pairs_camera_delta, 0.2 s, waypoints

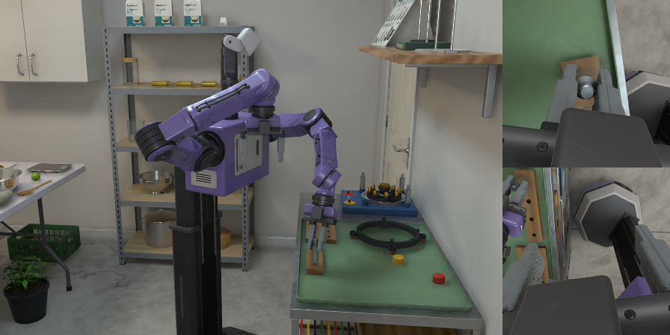R 33 -27 1476, 0 97 25, -99 3 -11, 94. L 193 238 1533, -19 97 -14, -90 -11 43, 21. Base. Camera 705, 0 -97 -25

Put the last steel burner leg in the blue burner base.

R: position x=+0 y=+0 z=+0 | L: position x=+7 y=-25 z=+6 rotation rx=+0.0 ry=-1.9 rz=-0.5 grip=-21 | base forward=+0 left=+0 turn_left=+0.0
